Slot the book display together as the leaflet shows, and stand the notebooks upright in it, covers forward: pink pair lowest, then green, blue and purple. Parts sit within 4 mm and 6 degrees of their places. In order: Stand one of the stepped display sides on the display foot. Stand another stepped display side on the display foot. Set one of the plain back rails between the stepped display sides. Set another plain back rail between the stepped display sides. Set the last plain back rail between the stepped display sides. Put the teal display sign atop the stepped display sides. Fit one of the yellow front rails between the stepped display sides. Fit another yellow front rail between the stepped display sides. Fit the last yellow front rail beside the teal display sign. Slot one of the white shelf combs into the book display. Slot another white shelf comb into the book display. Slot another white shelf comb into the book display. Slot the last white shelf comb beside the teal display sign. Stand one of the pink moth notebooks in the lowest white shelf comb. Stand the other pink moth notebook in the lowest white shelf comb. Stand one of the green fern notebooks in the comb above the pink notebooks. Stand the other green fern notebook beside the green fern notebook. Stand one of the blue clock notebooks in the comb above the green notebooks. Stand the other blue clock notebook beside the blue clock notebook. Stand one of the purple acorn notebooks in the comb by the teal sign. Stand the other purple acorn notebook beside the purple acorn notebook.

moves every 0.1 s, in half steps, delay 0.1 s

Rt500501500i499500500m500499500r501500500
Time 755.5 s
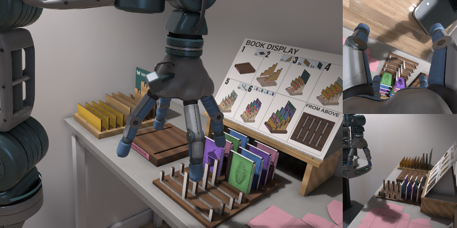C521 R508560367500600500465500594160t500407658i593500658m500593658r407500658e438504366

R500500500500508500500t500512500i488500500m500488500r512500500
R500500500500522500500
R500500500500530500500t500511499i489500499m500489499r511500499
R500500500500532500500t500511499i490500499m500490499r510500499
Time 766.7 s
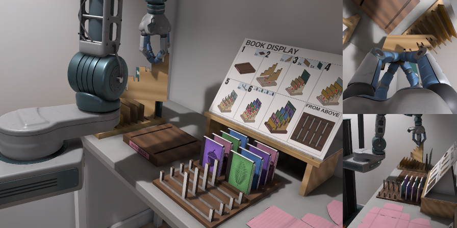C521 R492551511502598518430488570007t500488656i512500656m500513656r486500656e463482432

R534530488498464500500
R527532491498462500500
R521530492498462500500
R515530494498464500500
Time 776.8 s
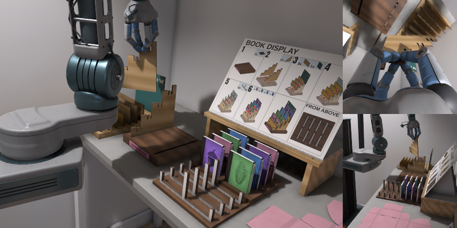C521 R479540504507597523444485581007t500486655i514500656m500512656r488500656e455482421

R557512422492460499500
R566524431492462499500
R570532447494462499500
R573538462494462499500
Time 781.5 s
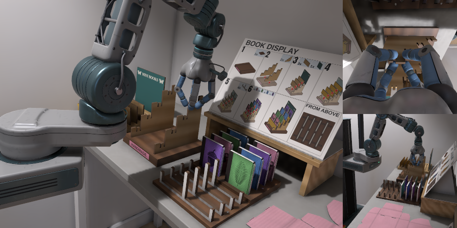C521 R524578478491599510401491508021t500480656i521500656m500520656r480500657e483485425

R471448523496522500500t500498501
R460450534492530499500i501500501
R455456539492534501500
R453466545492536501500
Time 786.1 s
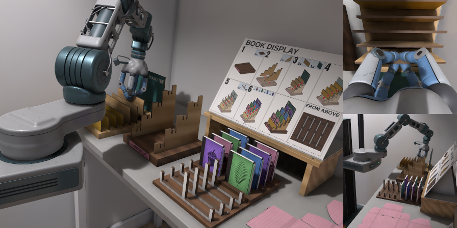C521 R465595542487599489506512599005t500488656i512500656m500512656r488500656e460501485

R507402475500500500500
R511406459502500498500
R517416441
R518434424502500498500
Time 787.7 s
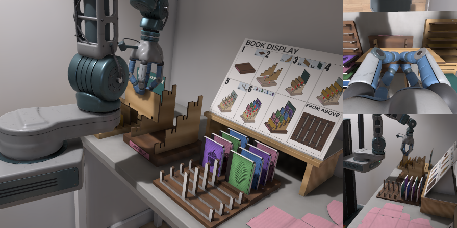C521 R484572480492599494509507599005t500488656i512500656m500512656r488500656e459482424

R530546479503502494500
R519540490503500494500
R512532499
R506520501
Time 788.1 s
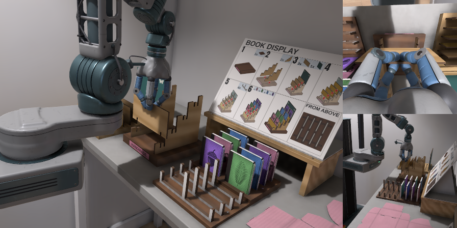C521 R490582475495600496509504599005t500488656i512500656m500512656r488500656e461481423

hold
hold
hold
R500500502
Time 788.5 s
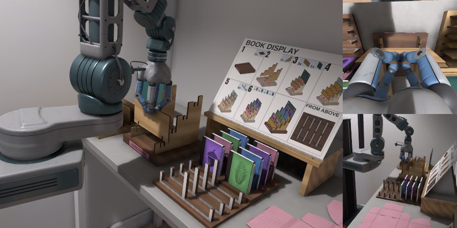C521 R491585475496600497509504600005t500488656i512500656m500512656r488500656e462481425

hold
R502504502
R504508502
R504510502
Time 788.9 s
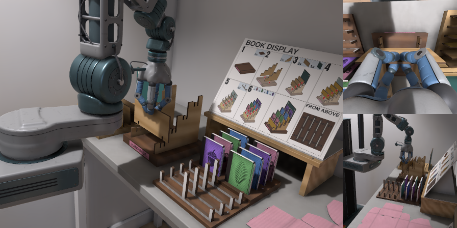C521 R491585475496600497509504599005t500488656i512500656m500512656r488500656e462481425

R504510502
R502510502
R502512500
R502512500
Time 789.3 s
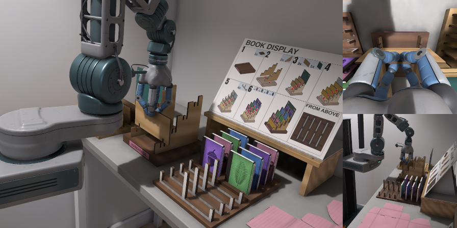C521 R492587476496600497509504599005t500488656i512500656m500512656r488500656e464482427

R500510500
R500510500
R500512500
R500512500
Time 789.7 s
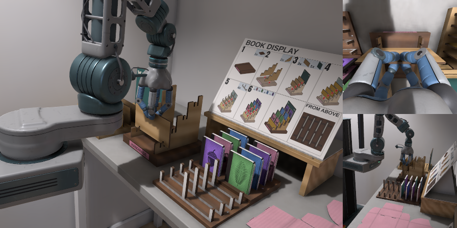C521 R492590476496600497509504600005t500488656i512500656m500512656r488500656e465482429

R500510500
R500510500t500521487i468500476m499467476r535500473
R500512500
R500512500
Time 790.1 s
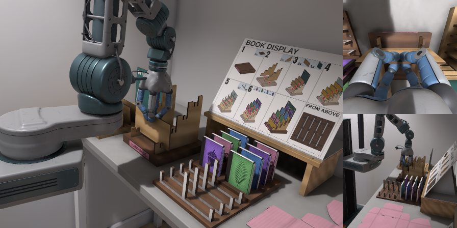C521 R492593476496600497509504599005t500488656i512500656m500512656r488500656e466482430

R500510500
R500508500
R500500500
hold
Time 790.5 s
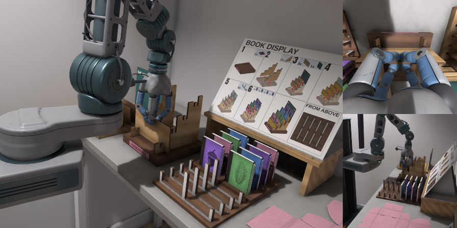C521 R492594476496600497509504600005t500488656i512500656m500512656r488500656e466482432

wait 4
Rt500520488i469500478m499469477r533500474
Rt500510495i484500491m499484491r518500490
Rt500499500i501500500m500501500r499500500
Rt500498500i502500500m500502500r498500500
Rt500496500i504500500m500504500r496500500
Rt500496500i504500500m500504500r496500500
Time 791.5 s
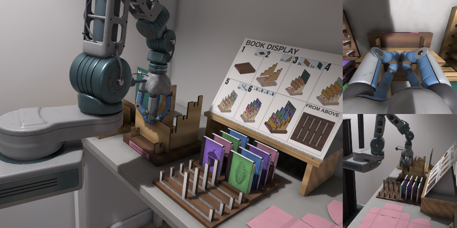C521 R492594476496600497509504600010t500485656i515500657m500515657r485500657e466482431

hold
hold
Rt500498500i502500500m500502500r498500500
R500490500t500498501i502500501r498500500
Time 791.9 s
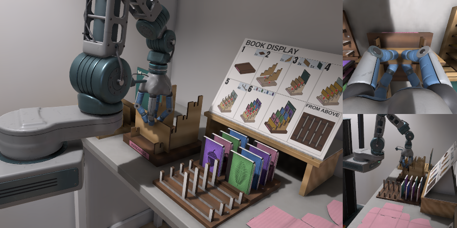C521 R492594476496600497509504599017t500482656i518500657m500518657r482500657e466482431

R500476500t500498501i502500501m500502501r498500500
R495464510i502500501
R487460523t500499500r499500500
R477458544498500502500m500501500
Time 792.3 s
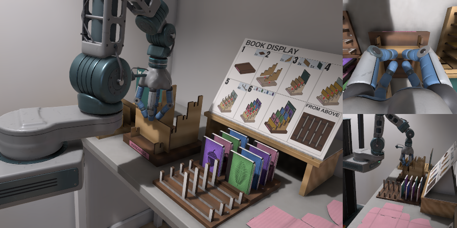C521 R492589477496600497509503599021t500480657i520500657m500520657r480500657e465482429

R469454563i501500500
R461456578498498504500
R456464586498498504500
R454480589498500504500
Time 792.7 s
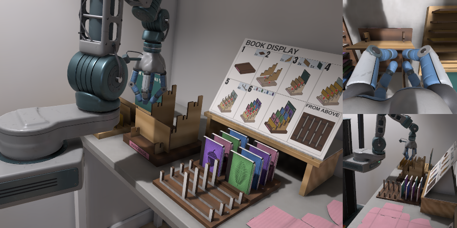C521 R484579491494600495509505599023t500479657i521500658m500521657r479500657e462482434

R452496589497500506500
R452514589497498506500
R454528589498498504500
R454536587498500504500
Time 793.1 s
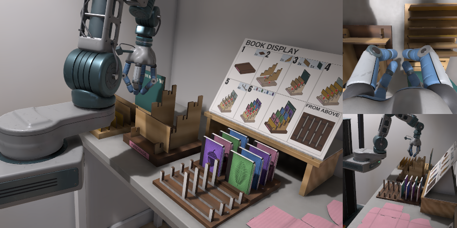C521 R473581512491599492508509599023t500479657i521500658m500521657r479500657e461485455

R452540585498500504500
R457542580498498504500
R459542576500498504500
R467540565500500504500
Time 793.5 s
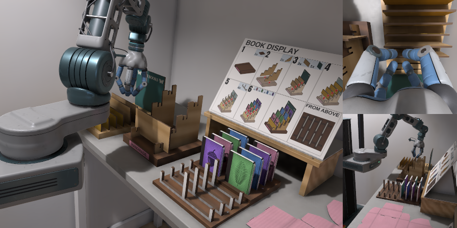C521 R464588527489599489507512599023t500479657i521500658m500521657r479500657e459490469

R474536551
R484536532500500502500
R492534515
R498534504
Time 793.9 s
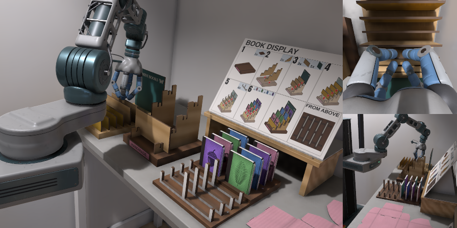C521 R459597537487598488506513599023t500479657i521500658m500521657r479500657e458499483

R500530498
R500522498
hold
hold
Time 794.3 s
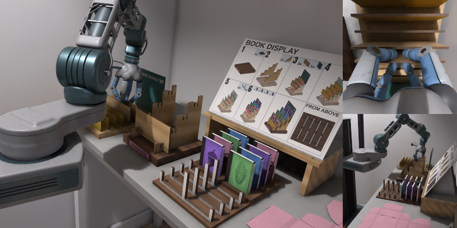C521 R459602537487598488506513599023t500479657i521500658m500521657r479500657e458500484

Ri499500500m500499500
Rt500504500i495500500m500496500r504500500
hold
Rt500504500i495500500m500496500r504500500
Rt500504500i495500500m500495500r504500500
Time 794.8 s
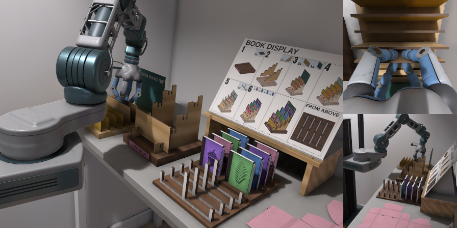C521 R459602537487598488506513599017t500482657i518500658m500518657r482500657e458500484

Rt500504500i495500500r504500500
Rt500505500i499500500m500500501r500500501
Rt500505497i490500494m500491495r509500495
Rt500513491i476500484m500477485r523500485
Rt500521485i466500474m500465474r535500474
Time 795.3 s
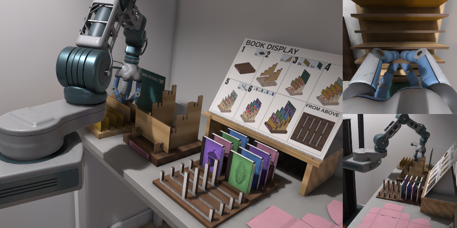C521 R459602537487598488506513599010t500486658i514500658m500516658r484500658e458500484

Rt500521486i466500475m500466475r534500475
R500488498
R500470500r532500476
R502454496
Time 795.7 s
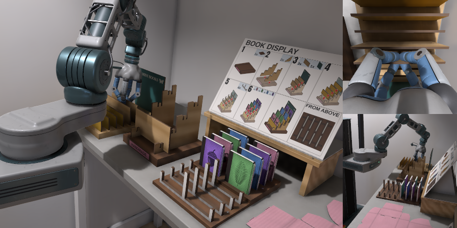C521 R459601537487598488506512599006t500488655i512500656m500513656r487500656e458500484

R507448491502500498500
R517440478
R526428463502500496500
R532422449502500496500
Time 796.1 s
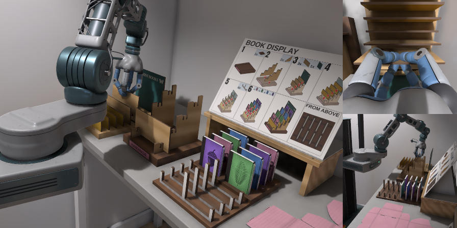C521 R461588534488599490507511599006t500488655i512500656m500513656r487500656e458493474

R533426435500502496500
R534438425
R535448417500500500500
R536456411
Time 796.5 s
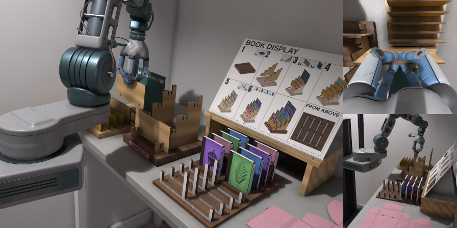C521 R469574520490599492508509599006t500488655i512500656m500513656r487500656e459485457

R540462410500500500500
R548468413500500498500
R554474415500500498500
R561484420502500496500
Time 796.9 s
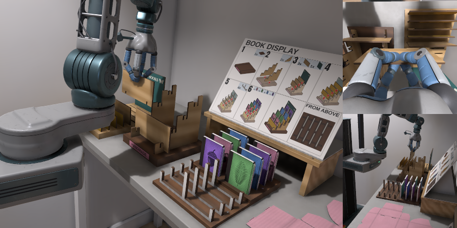C521 R477567503491599493508508599006t500488655i512500656m500513656r487500656e460482443

R566496427502502496500
R565510439502502496500
R560522450503502494500
R549530461
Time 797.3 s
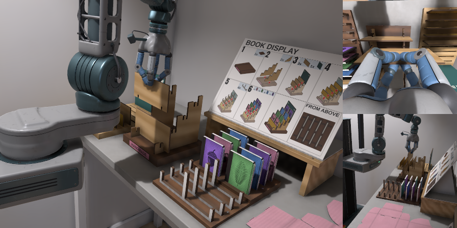C521 R490566488493600496509505600006t500488655i512500656m500513656r487500656e461482430

R539532472500500496500
R528532485
R517528496
R506518503
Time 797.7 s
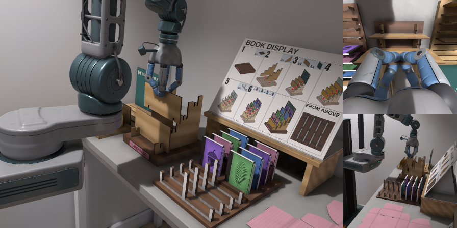C521 R499573482495600496509504600006t500488655i512500656m500513656r487500656e464482428

R502508502
hold
hold
hold
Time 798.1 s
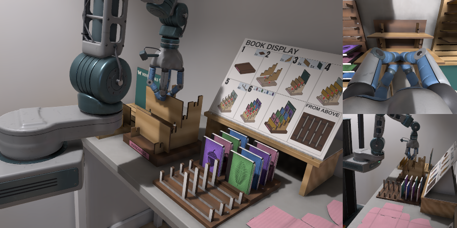C521 R500575482496600496509504600006t500488655i512500656m500513656r487500656e465482430

R500504502
R500510502t500519488i468501476m499467475r532501476
R500512502
R500510502
R500510502
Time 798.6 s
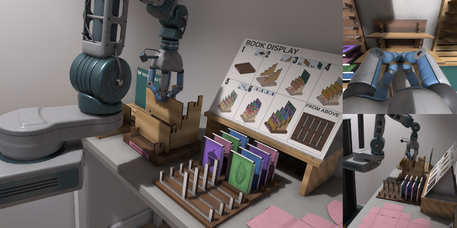C521 R500577483496600496509504600006t500488655i512500656m500513656r487500656e466482430

R500510502
R502512500
R502512500
R502510500
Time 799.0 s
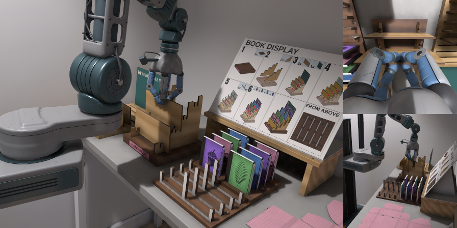C521 R500579483496600496509504600006t500488655i512500656m500513656r487500656e467482432

R500510500i468501476m499467475r533501476
R500512500i468501476m499467475r533501476
R500512500i468501476m499467475r533501476
R500510500i468501476m499467475r532501476
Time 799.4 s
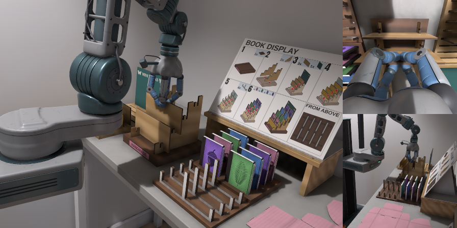C521 R500582483496600496509504600006t500488655i512500656m500513656r487500656e468482433

R498510500i468501476m499467475r532501476
R500512500i468501476m499467475r532501476
R500512500i468501476m499467475r533501476
Ri468501476m499467475r532501476
